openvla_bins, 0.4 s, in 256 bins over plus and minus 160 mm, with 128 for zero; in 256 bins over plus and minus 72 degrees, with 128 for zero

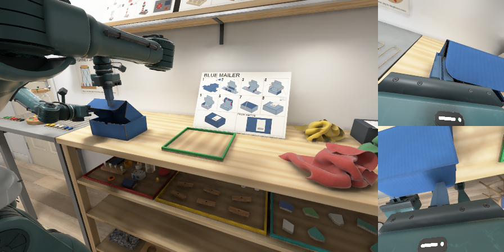R -326 -95 753, 5 93 36, 92 10 -38, 0. L -445 -80 861, 36 -16 92, 93 4 -36, 2. Base. Camera 321, -3 -94 -34

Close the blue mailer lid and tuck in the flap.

140 101 149 126 128 129 0 128 128 128 128 128 129 41 128 128 128
